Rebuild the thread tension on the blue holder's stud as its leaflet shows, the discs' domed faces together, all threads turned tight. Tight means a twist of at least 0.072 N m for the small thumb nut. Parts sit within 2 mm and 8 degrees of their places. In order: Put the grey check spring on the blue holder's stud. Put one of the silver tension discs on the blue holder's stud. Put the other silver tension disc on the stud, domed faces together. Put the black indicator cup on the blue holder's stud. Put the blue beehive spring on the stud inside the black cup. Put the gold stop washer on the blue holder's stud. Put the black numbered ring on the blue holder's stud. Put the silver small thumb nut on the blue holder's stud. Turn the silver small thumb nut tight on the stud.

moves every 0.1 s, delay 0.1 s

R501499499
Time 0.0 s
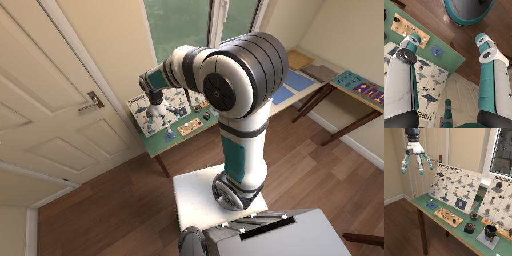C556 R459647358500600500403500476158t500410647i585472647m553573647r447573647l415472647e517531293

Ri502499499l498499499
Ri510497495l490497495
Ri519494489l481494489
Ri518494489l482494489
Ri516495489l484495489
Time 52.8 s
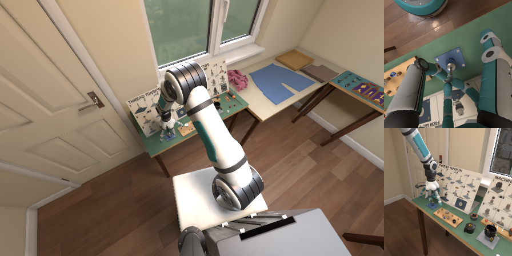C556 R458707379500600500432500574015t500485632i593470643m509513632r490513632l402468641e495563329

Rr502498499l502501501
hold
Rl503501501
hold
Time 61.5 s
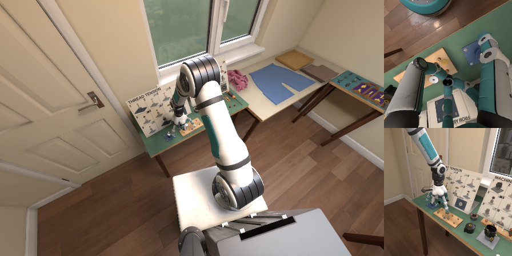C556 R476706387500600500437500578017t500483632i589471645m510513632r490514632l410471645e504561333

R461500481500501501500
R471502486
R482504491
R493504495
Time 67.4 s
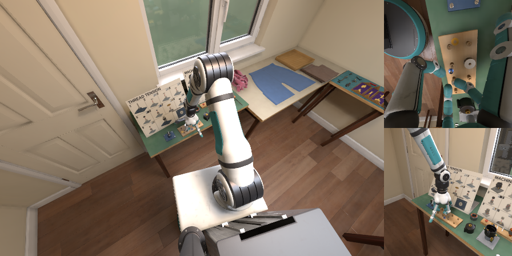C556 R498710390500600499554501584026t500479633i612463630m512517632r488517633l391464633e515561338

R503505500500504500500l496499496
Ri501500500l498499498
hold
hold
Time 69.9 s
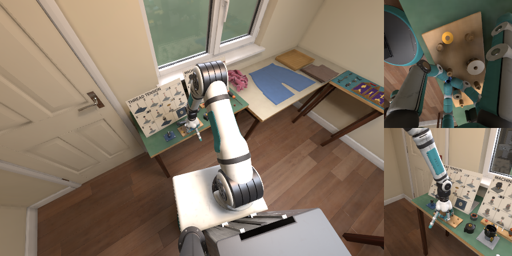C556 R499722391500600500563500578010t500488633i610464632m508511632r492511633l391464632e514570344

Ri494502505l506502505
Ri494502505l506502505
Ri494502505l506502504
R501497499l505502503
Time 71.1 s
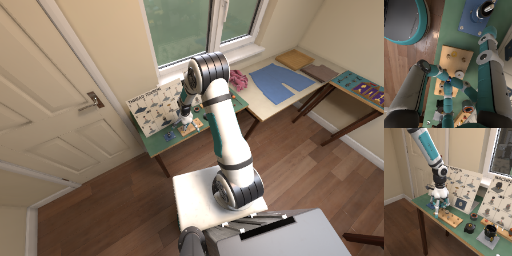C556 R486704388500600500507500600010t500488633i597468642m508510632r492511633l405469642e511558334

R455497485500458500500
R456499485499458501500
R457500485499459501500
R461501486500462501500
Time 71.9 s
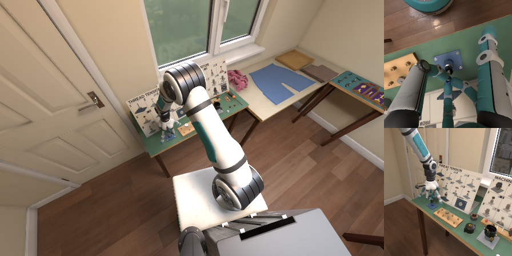C556 R457707378501600500422501563010t500488633i597468642m508510632r492511633l405469643e495563329

Rm497498498r502498498l501500501
R501499499
hold
hold
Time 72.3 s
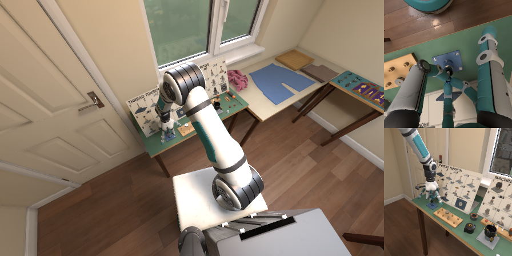C556 R457708378500600500422500563010t500488633i597468642m508511632r492511633l406469643e494563329

Rl499500499
R501501500
R501503500
R501504500t500504497l501500500
R501504499
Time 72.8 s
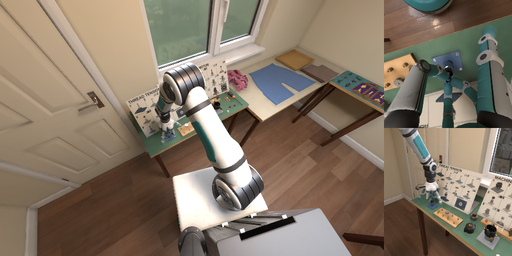C556 R457709378500600500422500563010t500488633i597468642m508511632r492511633l405469643e494564330

R502504499
R502504499
R501505500
R501504499
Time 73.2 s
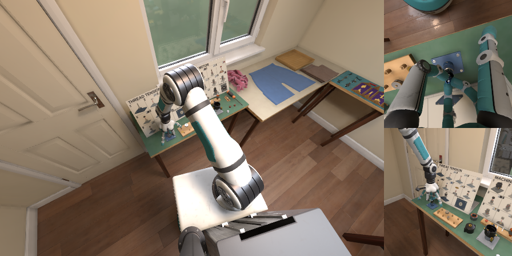C556 R457711378500600500422500563010t500488632i597468642m508511633r492511633l407470643e493565330

R501502499
hold
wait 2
Rt500502499i503499498m499499499r501499499
R501498500t500501500i501500500m500499500r500499500
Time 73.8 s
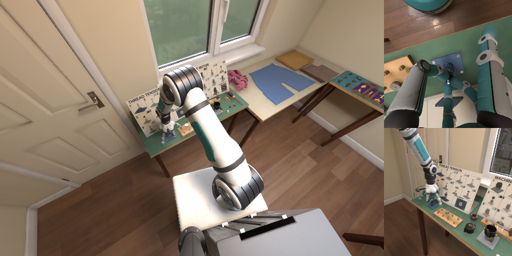C556 R457712378500600500422500563010t500488632i597468642m508511633r492511633l407470643e493567331

R501497500t500499500m500501500r500501500
Rm501501500r499501500
R501498499t500498500m501501500
R501496499t500498500m501502500r499501500l499500499
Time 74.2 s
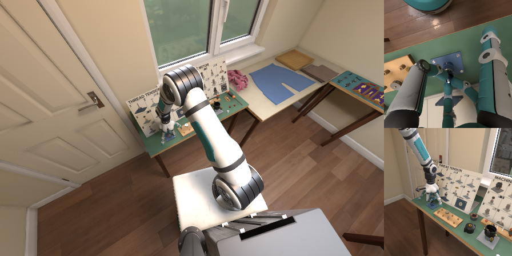C556 R457712379500600500422500563012t500487633i597468642m508511633r492512633l407470643e493566331

R501488499500499500500t500495500i501499499m502503500r498503500l498499499
R504481500500496500500t500498500i508497494m500501500r499501500l490497494
R514481505500480500500t500498500i510497493m501501500l488496493
R526486511500464500500i510497493l488496492
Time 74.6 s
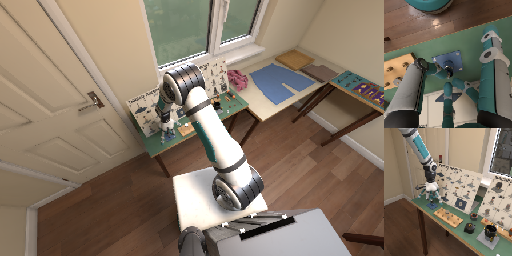C556 R458708378500600500421500561017t500483633i599467640m510514633r490514633l404469641e494563329

R534493514500457500500i507498494l489497492
R535498515500457500500i505499496l492498494
R535505514500456500500i505499496
R534511514500456500500i503499497l498499498
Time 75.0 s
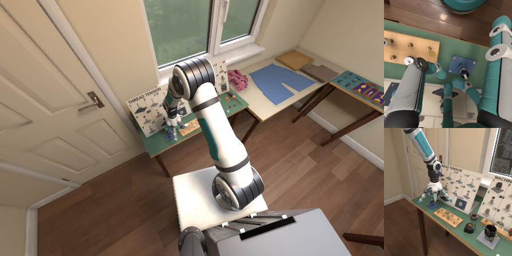C556 R470704384500600500400500508018t500483633i609464632m510514633r490513633l389464631e501560331

R526517510501460500500l498499498
R515521506501466500500t500499500i501499499m500501500r499501500
R507516501500479500500i503499497
R503507500
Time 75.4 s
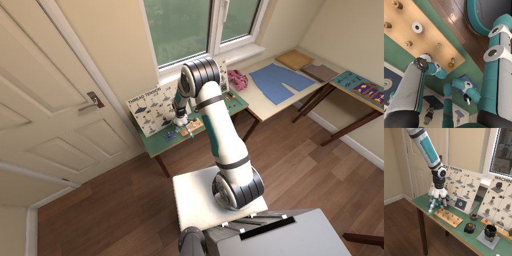C556 R480711389499600500413499451018t500483633i610464632m510514633r490513633l388464630e505564337

R501500500501499500500i502500498
hold
R501499499i502499498
Ri503499497
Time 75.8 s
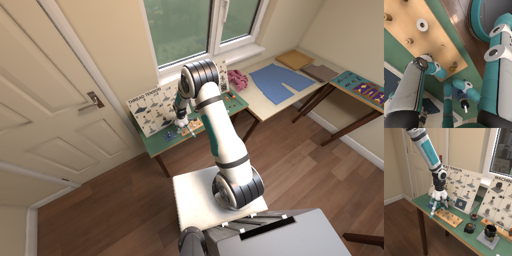C556 R481713389500600500416500445020t500482633i611464631m510515633r489514633l387463629e505566338

Rt500501500i502499498m500499500
R501503495r501499500
R502508491
R502514492
R501516496
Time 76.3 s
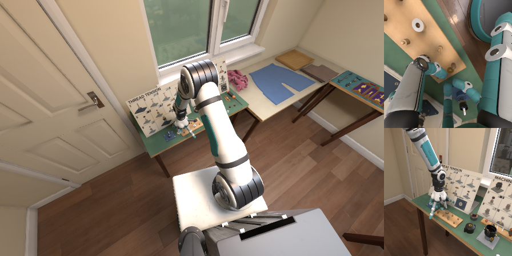C556 R481715387500600500416500445018t500483633i612464630m510514633r490514633l387463629e505566338

R501514499
R501510499
hold
hold
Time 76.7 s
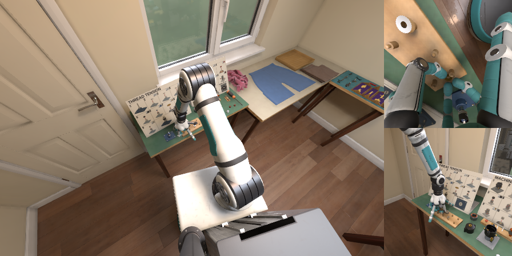C556 R481721386500600500416500445018t500483633i612464630m510514633r490513633l387463629e504570340

hold
R501500500
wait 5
Rt500502500m499499500r501499500
Rt500505500m497496500r503496500
R501500499t500505500
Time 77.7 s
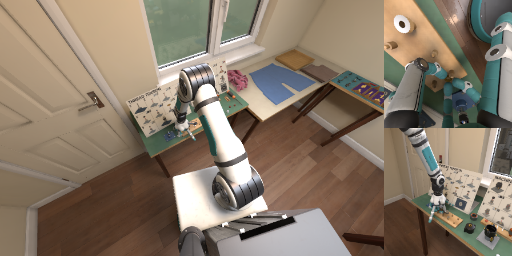C556 R481722386500600500416500445017t500484633i612464630m510513633r491513633l387463629e504571340

Rt500505500m497496500r503496500
hold
Rt500502498m498498498r501498498l501500501
Rt500504496i497501503m498497496r502497496l504501504
Ri494502505l507502506
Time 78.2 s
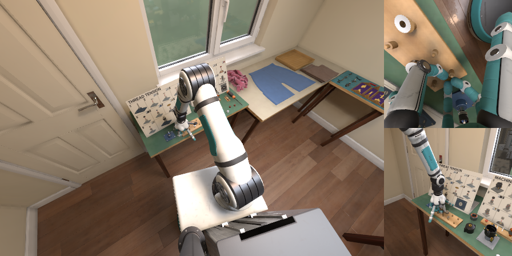C556 R481721386500600500416500445011t500487634i612464630m508511634r492511634l387463629e504571340

Ri493502506m498497497l507502506
Ri494502505l506502505
Ri494502505l506502505
R501499499l506502505
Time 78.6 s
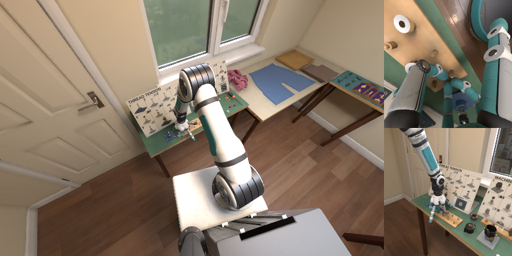C556 R481722386500600500416500445011t500487633i606466636m508511633r492511633l394465635e504571340

R501494499i498501502l504501503
R501486499500502500500l501500501
R500476499500511500500
R497469498500522500500
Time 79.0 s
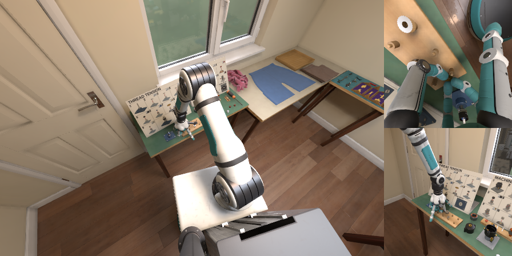C556 R481719386500600500416500446011t500487633i601467639m508511633r492511633l399467639e504569339

R488470496500532500500
R480476492499538500500
R473485490499540500500
R469492489500540500500
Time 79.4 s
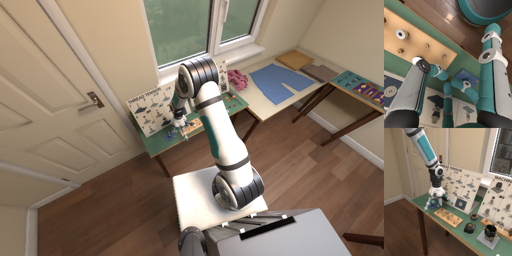C556 R476708385500600500401500486011t500487633i601468640m508511633r492511633l399467639e504561333

R468497488500540500500
R468499489500539500500
R475502491500533500500
R482504493500524501500
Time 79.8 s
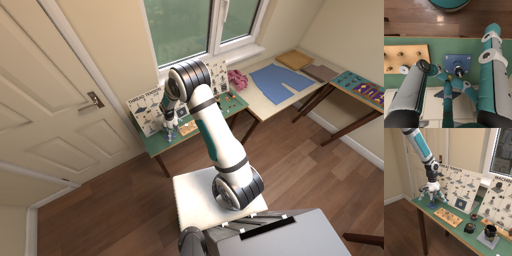C556 R462706380501600500410500544011t500487633i601468640m508511633r492511633l399467639e497562330

R491504496500513501500
hold
R501501499
hold
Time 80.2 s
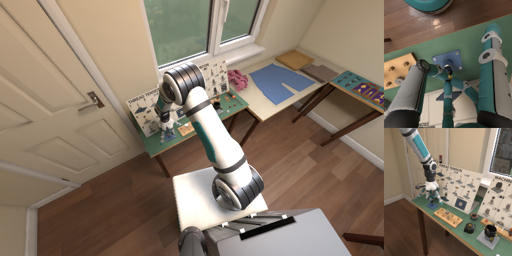C556 R457708379500600500422500563011t500487633i601468640m508511633r492511633l399467639e494564329

hold
R501498500
hold
hold
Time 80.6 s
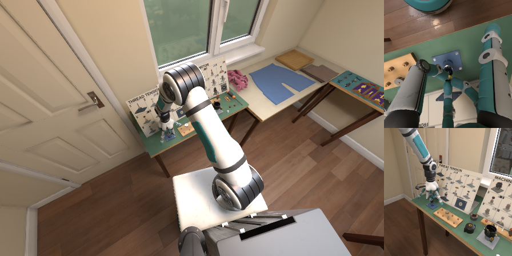C556 R457708379500600500422500563011t500487633i601468640m508511633r492511633l399467639e494564329

R501500499
R502502499
R502503499
R501504500
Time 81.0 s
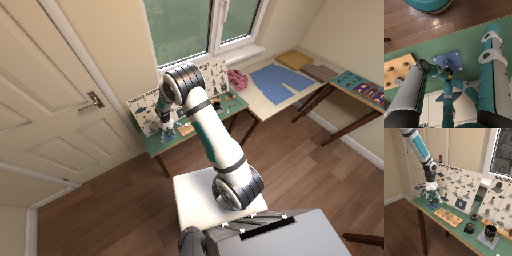C556 R457709379500600500422500563011t500487633i601468640m508511633r492511633l399467639e494564329

R501504500
R501504500
R501504499
R501504499
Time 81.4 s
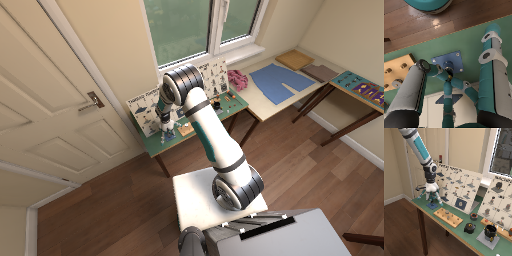C556 R457711379500600500422500563011t500487633i601468640m508511633r492511633l399467639e493565330

R501503499
hold
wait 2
Rt500502498i501500499m499498499r501499499
R501498500t500501500i501500500m500499500r500499500l499500500
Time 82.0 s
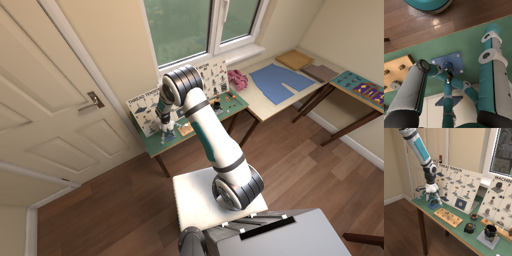C556 R457712379500600500422500563011t500487633i601468640m508511633r492511633l399467639e493566331

R501497500t500499500m500501500r500501500
Rm501501500r499501500
R502498499t500498500m501502500r499502500
R502498499t500497500i503499498m502502500r498502500l497499498
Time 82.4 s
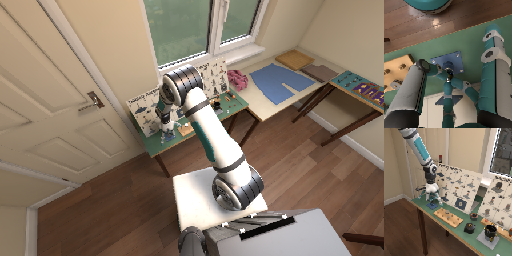C556 R457712379500600500422500563012t500487633i600468640m508512633r492511633l399467639e493566331

R501497499t500495500i507497494m503504500r497504500l493498495
R501496500t500499500i509497493m500501500r499501500l492497493
R504491501t500497500i508497493m501502500r498503500l494498495
R510485505500499500500t500494500i506498495m503504500r497504500
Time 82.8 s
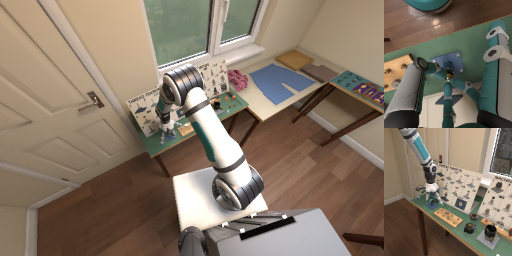C556 R457711379500600500422500563020t500483633i606466635m511515633r490514633l394465635e493566330

R524487515500496500500t500493500m504505500r496505500l494498494
R538494525500494500500i502499498r497504500l496499496
R547499530500494500500l496499497
R548500531500494500500
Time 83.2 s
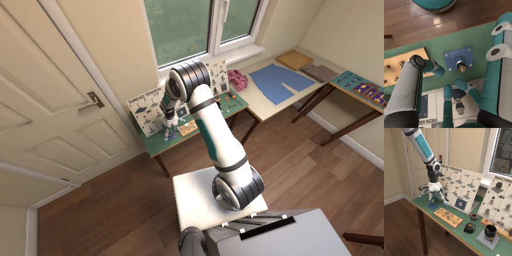C556 R466707385500600500419500559030t500477633i612464630m514519633r486519633l391464632e499563332

R547502530500494500500i501500499
R544506528500494500500
R533512521501495500500
R520516513501496499500i502499498
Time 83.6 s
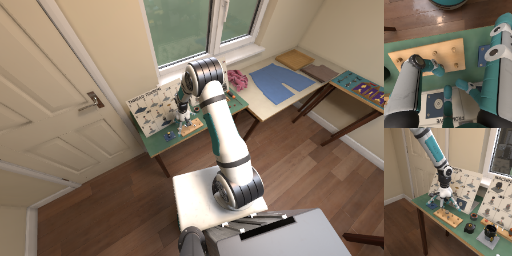C556 R486708398499600499414500551032t500476633i611464631m514520633r486520633l388463629e510565339

R509512505
R503505501
R501501499i501500499
hold
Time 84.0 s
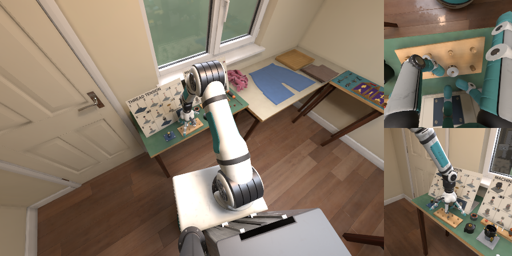C556 R491713401500600500412500548032t500476633i613463629m514520633r486520633l387463629e512569343

hold
hold
R497503497i502499498
R494508495500500501500
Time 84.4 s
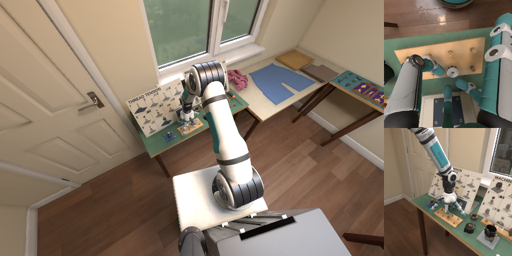C556 R491713401500600500412500548032t500476633i611464631m514520633r486520633l387463629e512570343

R495514496
R498516498i501500499
R500513499
R501508500
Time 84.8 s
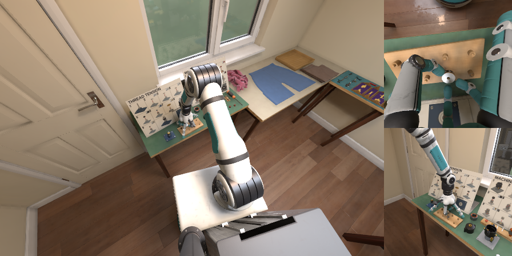C556 R489719400500600500412500548032t500476633i613463629m514520633r486520633l387463629e510573344

R501503500
hold
hold
Rt500504500m498497500r502497500
Rt500505500m497496500r503496500
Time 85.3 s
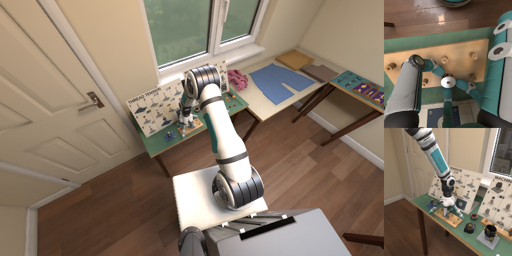C556 R489721400500600500412500548032t500476633i613463629m514520633r486520633l387463629e509575345

Rt500505500m497496500r503496500
Rt500505500m497495500r503496500
Rt500501499i499500500m499499499r501499499
Rt500503497i497501503m498497497r502498498l503501502
Rt500505495i494502505m497496495r503496496l506502505
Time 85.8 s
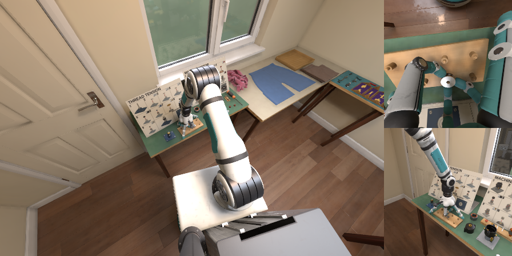C556 R489721400500600500412500548024t500480634i613463629m512516634r488516634l387463629e509575345

Ri494502505l506502505
Ri494502505m497496497l506502505
Ri494502505l506502505
Ri494502505l506502505
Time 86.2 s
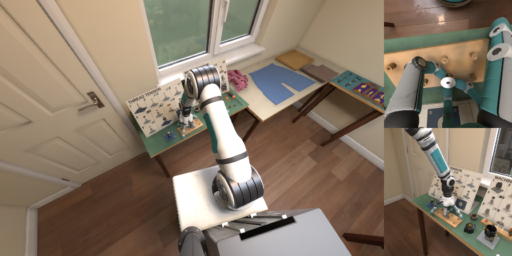C556 R489721400500600500412500548023t500481632i607465634m512516632r488516632l393465634e509575345

Ri494502504l506502504
Ri494502504l506502504
R501495499i494502504l506502504
R501486499i493502504l506502504
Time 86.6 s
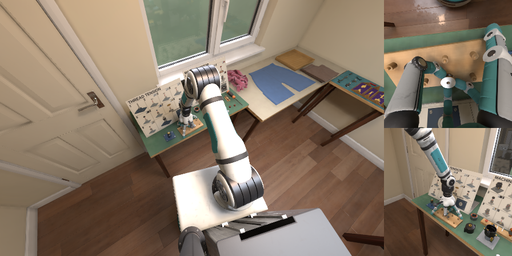C556 R489721400500600500412500548023t500481632i599468640m512516632r488516632l396466636e509575345

R497476497l506502504
R491467493l507502504
R481468485i497501501l507502504
R469477478i497501501l507502504
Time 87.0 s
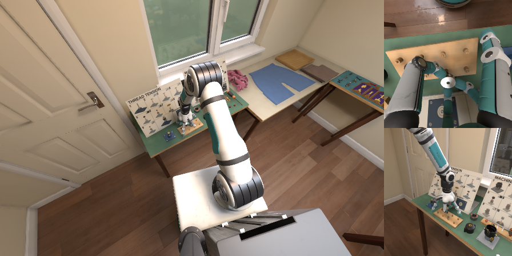C556 R487712399500600500412500548023t500481632i593470643m512516632r488516632l403468641e509568341

R462488473
R460495471500499500500i498501501l504501502
R461498472
R463499473
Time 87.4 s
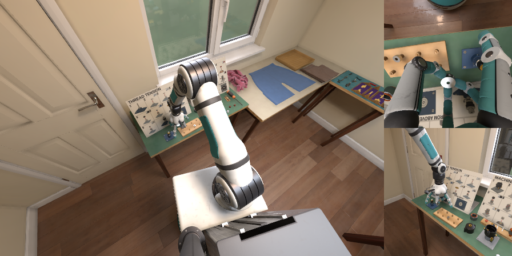C556 R472706388500600501412500548023t500481632i590471645m512516632r488516632l410470645e502563334

R470500478
R480503484
R489504491
R496503496
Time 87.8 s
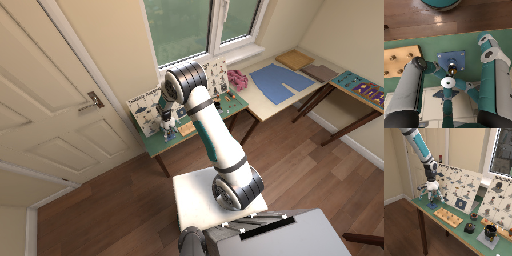C556 R459707380500600501412500547023t500481632i589471645m512516632r488516632l411471645e495563329

R500501499
hold
hold
R501500499
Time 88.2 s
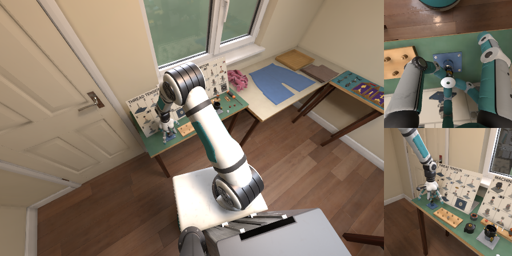C556 R457708379500600500412500547023t500481632i589471645m512516632r488516632l411471645e494564329

R502501499
R502503498499499500500
R502504498
R501505499500500500500
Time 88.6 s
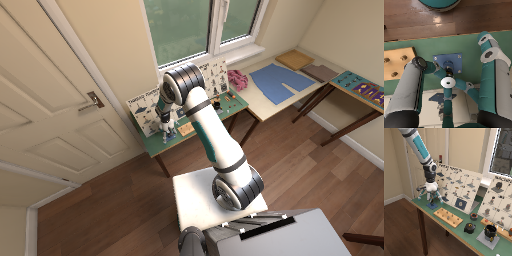C556 R457709378500600499412500547023t500481632i589471645m512516632r488516632l411471645e494564330

R501504500
R501504500
R501505499
R501505499
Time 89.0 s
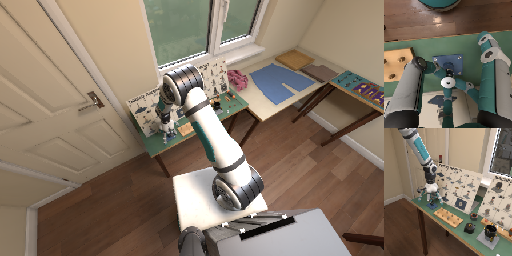C556 R457712378500600500412500547023t500481632i589471645m512516632r488516632l411471645e493566330

R501505499
R502504499
R502502499
Rt500503498r504497497
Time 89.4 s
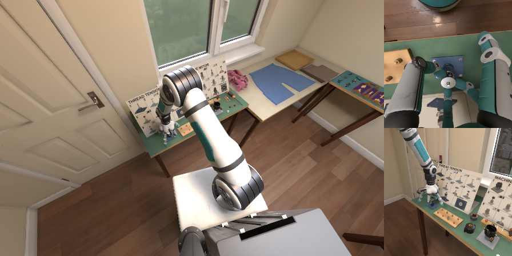C556 R457714378500600500412500547023t500481632i589471645m512516632r488516632l411471645e493567331

R501500499
hold
Rt500503499m498497498r502497498
Rt500501500m499499500r501499500
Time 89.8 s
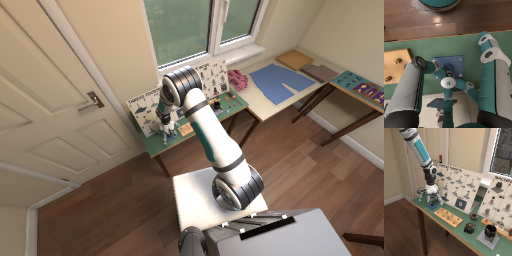C556 R457714378500600500412500547023t500481632i589471645m512516632r489516632l411471645e492568331

R502499499t500500499m500501500r500500501
R502498499t500499499r500501500
Rm501501500r499501500
R501498499t500499500r499501499
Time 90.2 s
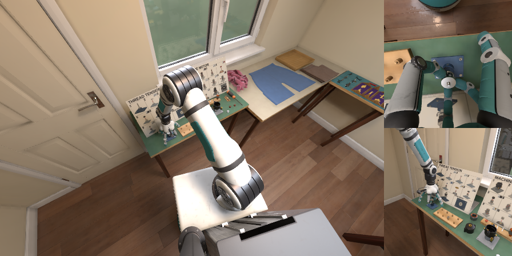C556 R457714378500600500412500547026t500480632i589471645m512518633r488517632l411471645e493567331

R501496499t500497500m502502499r498502499
R501489499
R503482501500501500500t500501501i524492484m499498500r499501501l476493484
R515478506500504500500t500502500i523492484m499498500r501499500l477493484
